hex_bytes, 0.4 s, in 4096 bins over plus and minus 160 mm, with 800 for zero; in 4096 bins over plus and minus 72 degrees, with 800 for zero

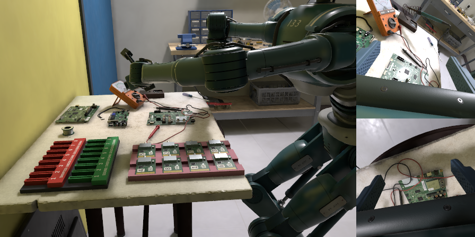R 131 253 1109, 0 100 0, -7 0 -100, 110. L -109 222 1045, -2 27 96, 92 -38 12, 110. Base. Camera 1116, -1 33 94, 100 2 0

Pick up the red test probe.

8008008008008008000005487E07687816259F9000800800800
